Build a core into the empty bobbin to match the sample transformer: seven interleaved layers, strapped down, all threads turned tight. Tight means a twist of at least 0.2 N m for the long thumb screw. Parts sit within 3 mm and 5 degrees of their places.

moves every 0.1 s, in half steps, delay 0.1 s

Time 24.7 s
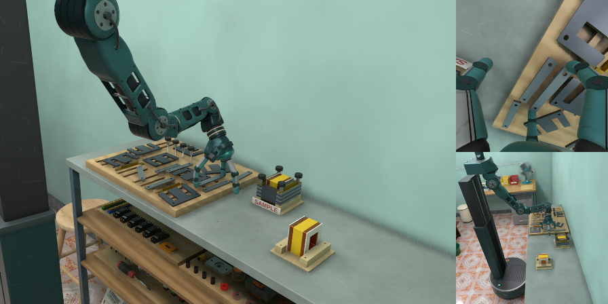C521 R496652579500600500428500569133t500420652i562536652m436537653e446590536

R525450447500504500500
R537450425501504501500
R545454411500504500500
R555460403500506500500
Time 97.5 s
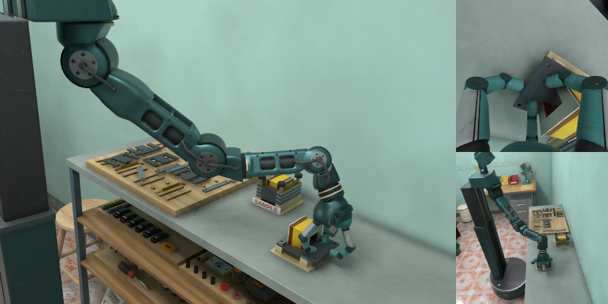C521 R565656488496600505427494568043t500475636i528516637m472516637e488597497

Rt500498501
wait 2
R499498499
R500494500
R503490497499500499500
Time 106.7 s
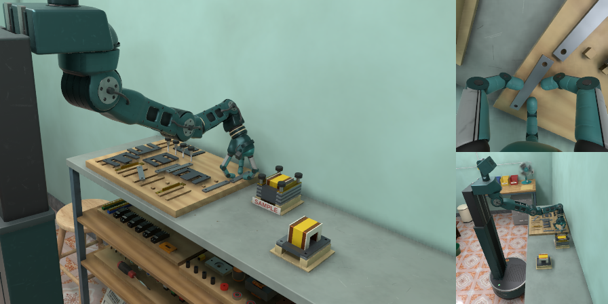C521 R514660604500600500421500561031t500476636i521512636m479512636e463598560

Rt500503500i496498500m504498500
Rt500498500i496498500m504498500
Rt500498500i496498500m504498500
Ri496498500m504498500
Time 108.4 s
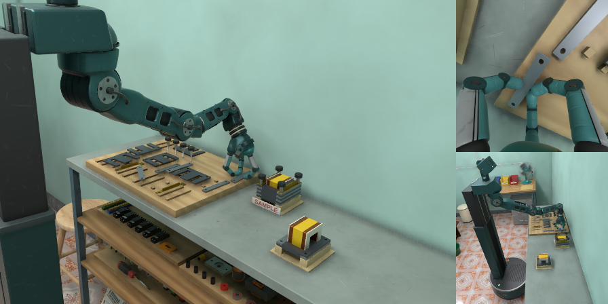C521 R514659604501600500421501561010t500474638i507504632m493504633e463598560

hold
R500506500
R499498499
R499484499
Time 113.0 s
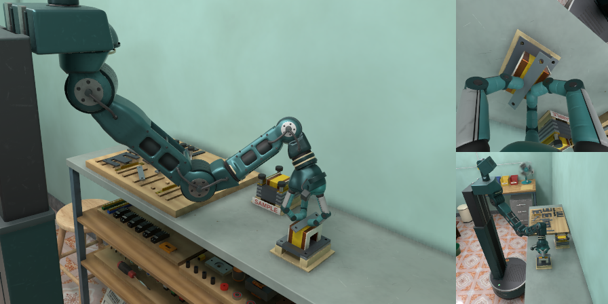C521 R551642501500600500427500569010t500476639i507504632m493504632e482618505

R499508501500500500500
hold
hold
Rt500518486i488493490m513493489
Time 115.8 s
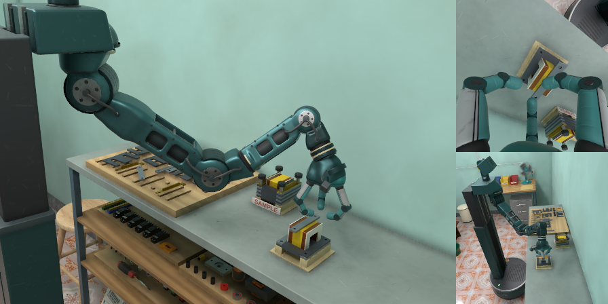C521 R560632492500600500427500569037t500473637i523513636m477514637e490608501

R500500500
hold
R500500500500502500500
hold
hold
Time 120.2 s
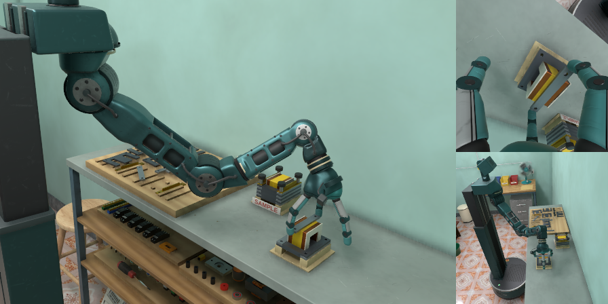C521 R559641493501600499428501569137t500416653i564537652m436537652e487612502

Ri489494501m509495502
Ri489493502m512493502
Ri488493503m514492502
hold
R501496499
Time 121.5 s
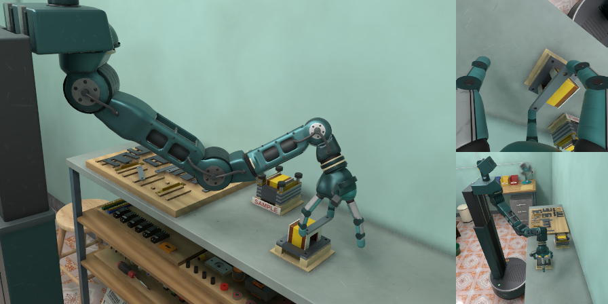C521 R566638486500600500428500570136t500416653i563536653m437536652e492605498

R501498499
hold
hold
hold
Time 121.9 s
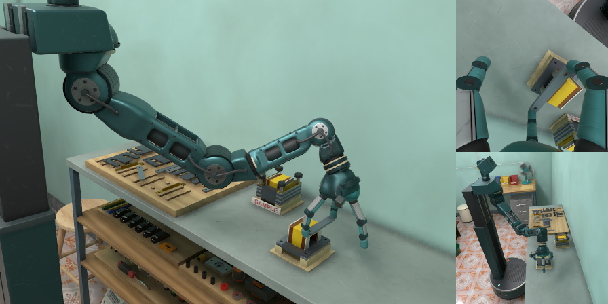C521 R567637485500600500428500570136t500416653i563536653m437536652e493604497

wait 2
R499504501
R500510503500498500500
R500522503
R500534503
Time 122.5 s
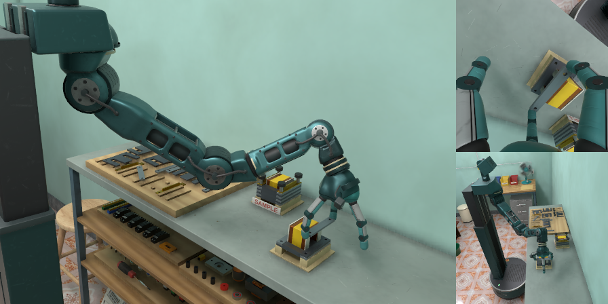C521 R567639486500600500428500569136t500416653i563536653m437536652e493605497

R500546503
R499548501
R499540501
R499530501
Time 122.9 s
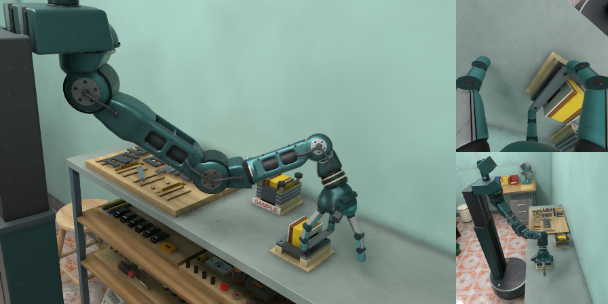C521 R567648486500600500428500569136t500416653i563536653m437536652e491608498

R499518501
R497510503
R499506501
hold
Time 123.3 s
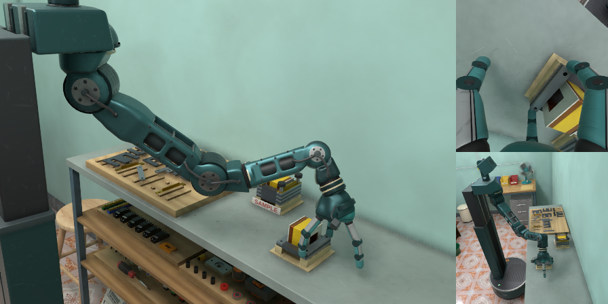C521 R567652486500600500428500569136t500416653i563536653m437536652e490609498

hold
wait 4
Ri501501502m499501502
Ri498499503m502499503
Ri496498504m504498504
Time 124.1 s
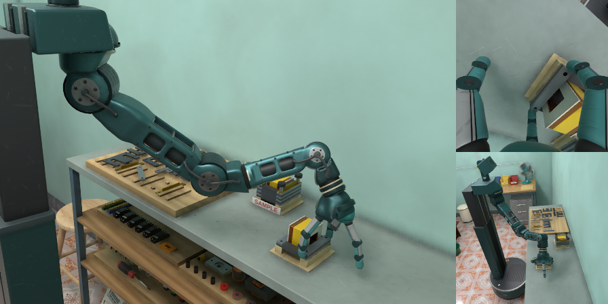C521 R567653486500600500428500569137t500416653i563537653m437536653e489610498

R497500500i497498503m503498503
Ri501500502m499500502
Ri506504499m494503499
hold
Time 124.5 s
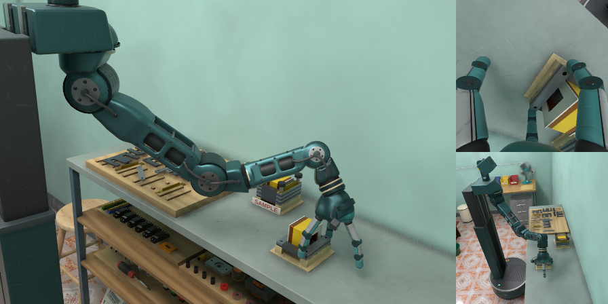C521 R566652486500600500428500569138t500416653i564537656m435537656e489610498

Ri508505496m490506495
Ri505503497m494503497
hold
hold
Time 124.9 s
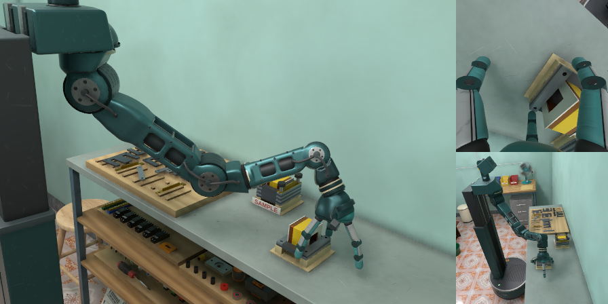C521 R566653486500600500428500569148t500415653i572542653m427542652e489610498

R500496500m501500500
R500490500
R500474500
R500460500
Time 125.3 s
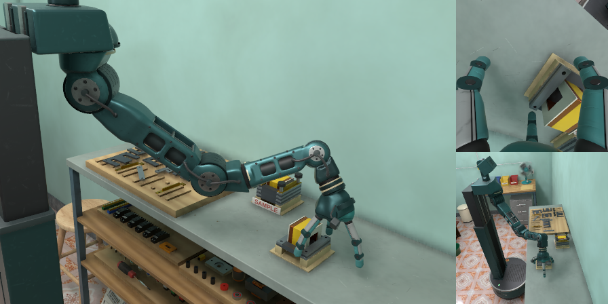C521 R566651486500600500428500569148t500415653i573542652m427542652e489610498

R500448500
R500444500
R501454501
R500470500
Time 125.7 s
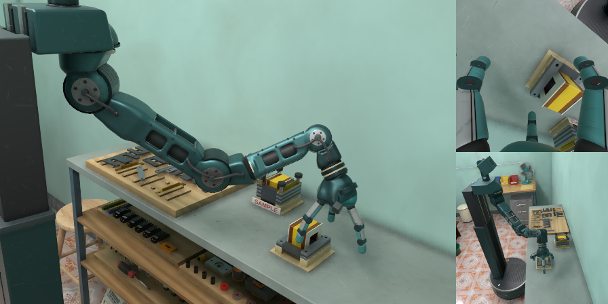C521 R566640486500600500428500569148t500415653i573542652m427542652e491607498

R500484500
hold
hold
hold
hold
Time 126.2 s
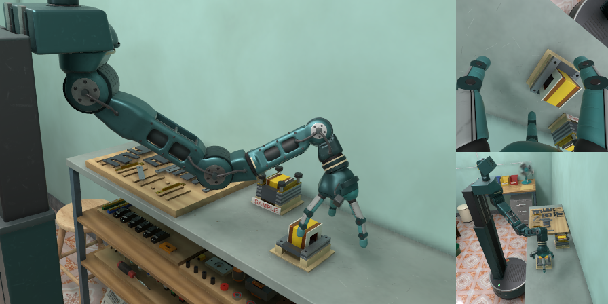C521 R566637486500600500428500569148t500415653i573542652m427542652e493605498

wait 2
R491498513500498500500t500506500i495497500m506497500
R478496526500496500500t500511500i490494500m511494500
R461494551499494499500t500511500i490494500m511494500
R446490570500492497500t500509500i490494500m510494500
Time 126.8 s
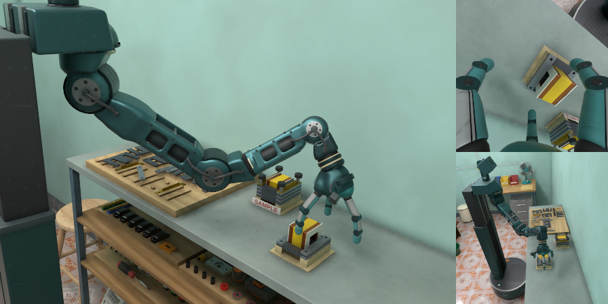C521 R563637490500600500427500568134t500424653i566538653m435537652e491607499

R431490586501490499500t500506500i490494500m511494500
R424490593501488499500t500505499i490494500m511494500
R423492598501484499500t500506499i490494500m511494500
R421496596500482500500t500507500i490494500m511494500
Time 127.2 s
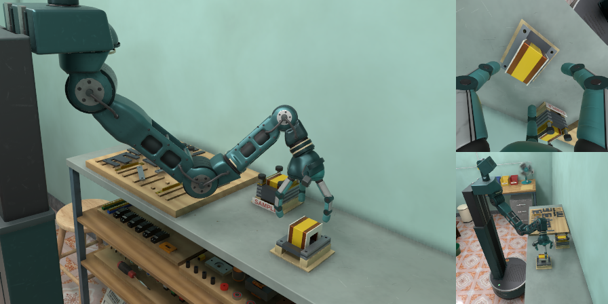C521 R549635508503600500421502562110t500432653i554531653m448530652e483616508

R420502598500482500500t500508500i490494500m511494500
R420506598500480500500t500509500i490494500m511494498
R419510596500478500500t500509500i490494496m510494493
R417514595503476500500t500509500i490494492m510494489
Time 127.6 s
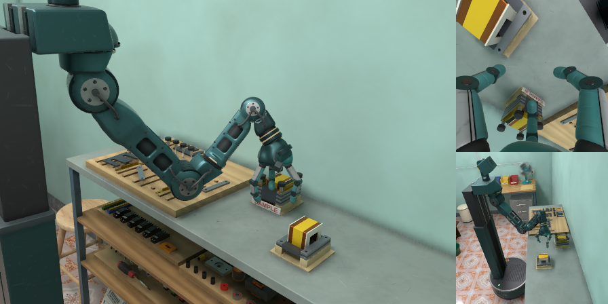C521 R532635529505600501413504550084t500443652i542524652m461523651e472624518

R418516594503476500500t500509500i490494487m510494486
R418516594501474501500t500511497i493496490m504498493
R418516594501474501500t500512492i496498493m503498495
R418516594503472500500t500512489i497498496
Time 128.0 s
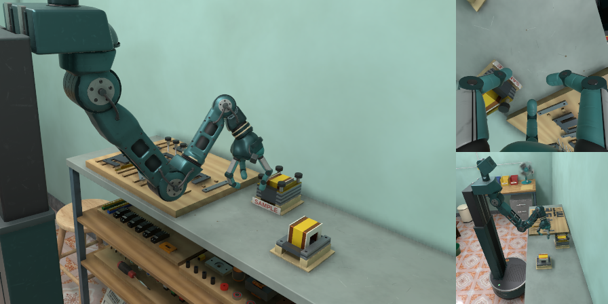C521 R514639549505600502406504533058t500455651i530517640m471517638e460629525

R420512592501472499500t500511487
R420506592501472499500t500510496i493496496m506496497
R418502594501472501500t500498502i500500499m500500499
R418498594503472503500t500499499m499501500
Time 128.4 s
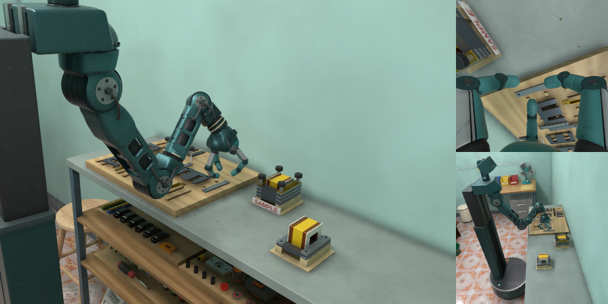C521 R497641569506600504401505513042t500469640i525514636m475514636e449631531

R420492595501474501500t500502498i497498499m503498499
R420488595503476500500t500502496i501501501m498501501
R420486592501478501500t500501498
R420484592501480501500t500499498
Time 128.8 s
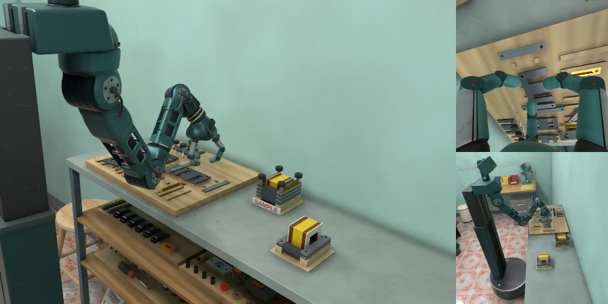C521 R479639589505600506400505494043t500469638i525515636m475515636e441629540

R418484594500482503500
R418486594500482503500
R418488594497484503500
R420492592497488503500
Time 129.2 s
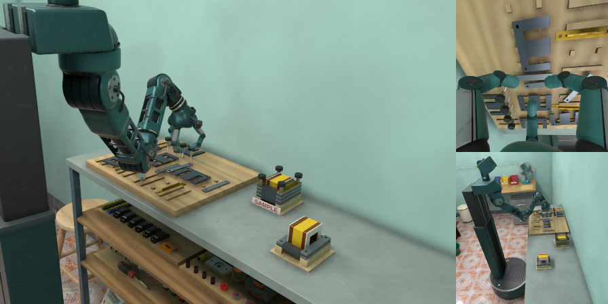C521 R462636609502600505402503480046t500468637i527516637m472516636e434622552

R417496592497490503500
R420502589497492503500
R428510578496494502500
R443516561497496503500
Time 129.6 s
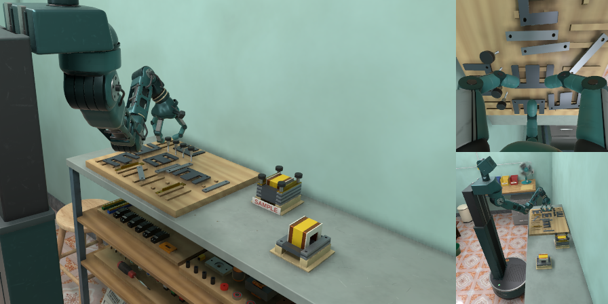C521 R444636628501600501404501474047t500468637i527516637m472516636e425611564

R462516541499496501500
R481514523
hold
hold
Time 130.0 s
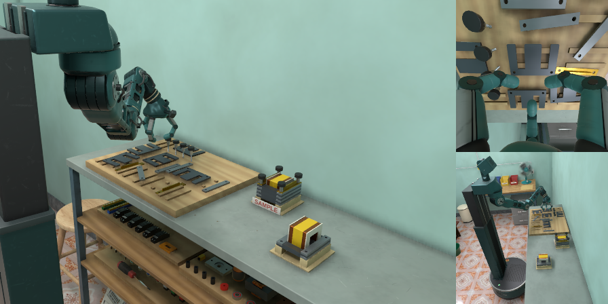C521 R437639636500600499404500472047t500468637i527516637m472516636e421604569

R501500499
hold
hold
R500500500
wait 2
R500506500
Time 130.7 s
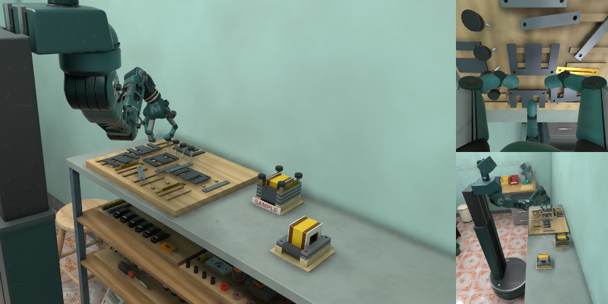C521 R437639636500600500404500472047t500468637i527516637m472516636e421604569

R500514500
R500526500
R499538499
R500548497
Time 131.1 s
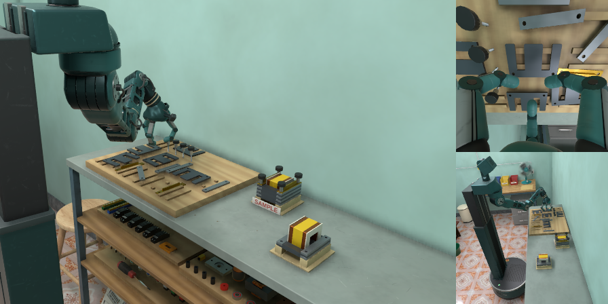C521 R437643636500600500404500472047t500468637i527516637m472516636e421605569

R500550497
R500546497
R499540499
R499528499
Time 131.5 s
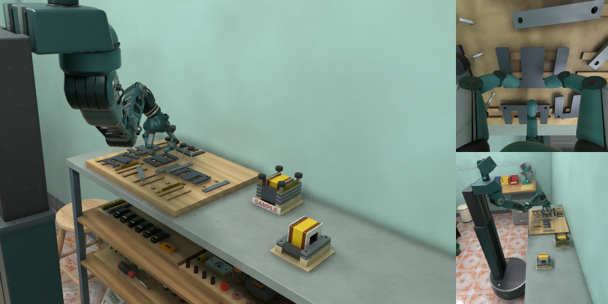C521 R437653636500600500404500472047t500468637i527516637m472516636e421608566

R500518500
R500512500
R500506500
R500502500
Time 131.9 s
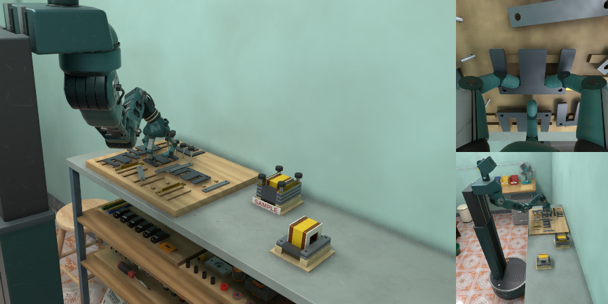C521 R437657636500600500404500472047t500468636i527516637m472516636e420610566

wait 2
Rt500504500i496497500m504498500
hold
Ri495497500m504498500
Rt500501500i500500499m504498500
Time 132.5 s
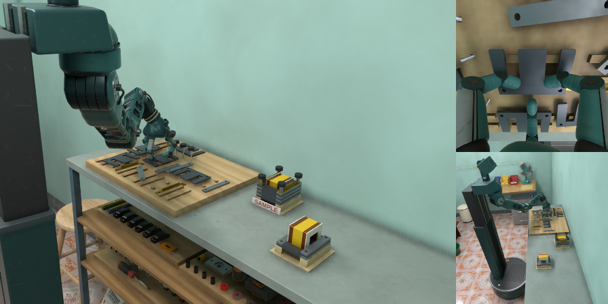C521 R437657636500600500404500472042t500470637i526515637m475514636e420610565

Rm504498500
Rm504498500
Rm504498500
Rm504498500
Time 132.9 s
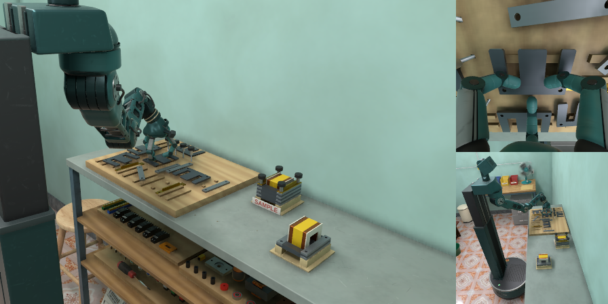C521 R437657636500600500404500472039t500471637i526515637m479512636e420610566

Rm504498500
Rm504498500
Rm504497500
Rm504497500
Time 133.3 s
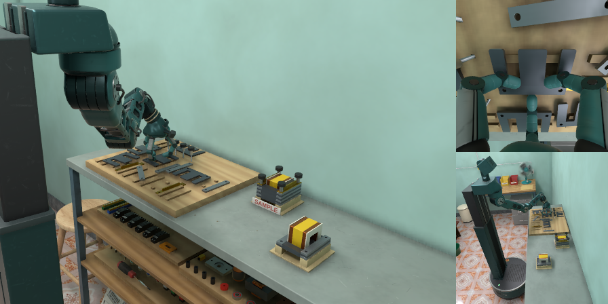C521 R437657636500600500404500472035t500471637i526515636m484509637e420610565

Rt500504498i496498498m504498497
Rt500511495i487493493m511494491
Rt500515492i482489489m516491487
Ri483490490m514492489
Ri482489489m515491488
Rt500515491i481489488
Rt500516491m516491487
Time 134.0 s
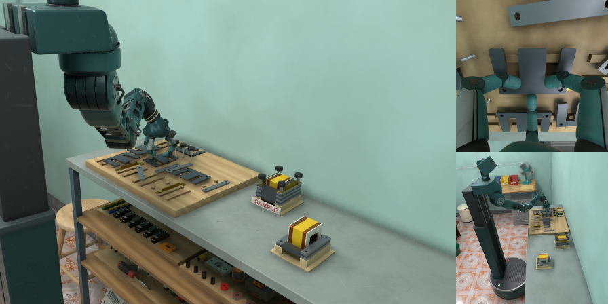C521 R437657636500600500404500472034t500471637i526515636m485508636e420610566

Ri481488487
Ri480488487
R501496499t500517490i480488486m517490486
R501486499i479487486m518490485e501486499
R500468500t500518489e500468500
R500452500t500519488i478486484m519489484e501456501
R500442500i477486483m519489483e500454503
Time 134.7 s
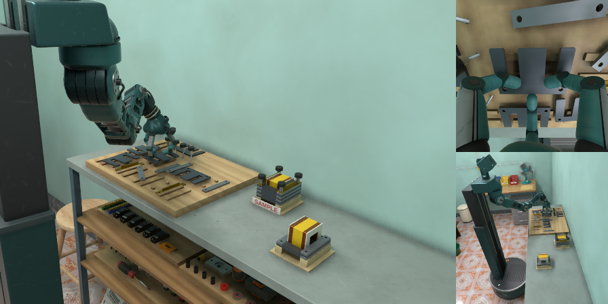C521 R437653636500600500404500472033t500471637i526515637m486508636e420607565

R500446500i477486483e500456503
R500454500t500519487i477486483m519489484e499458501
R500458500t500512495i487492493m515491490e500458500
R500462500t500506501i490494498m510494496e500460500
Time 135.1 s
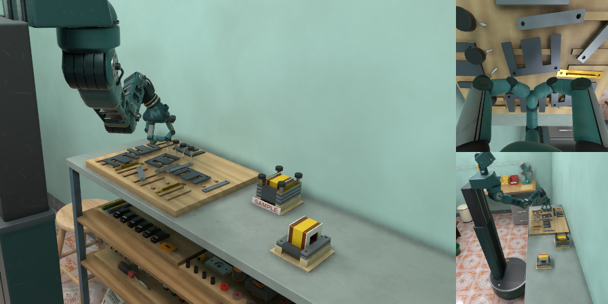C521 R437642636500600500404500472002t500487627i511506627m498501626e420597566

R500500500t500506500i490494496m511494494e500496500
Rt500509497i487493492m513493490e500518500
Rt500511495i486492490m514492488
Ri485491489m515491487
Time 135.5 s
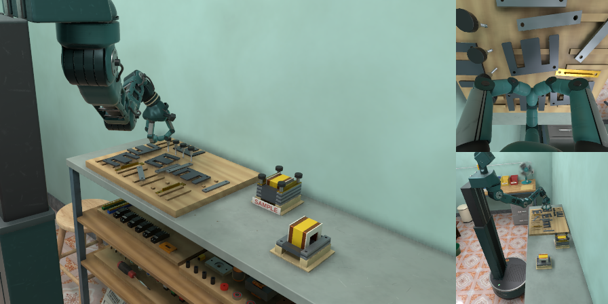C521 R437641636500600500404500472000t500489631i510506632m499501631e420595566

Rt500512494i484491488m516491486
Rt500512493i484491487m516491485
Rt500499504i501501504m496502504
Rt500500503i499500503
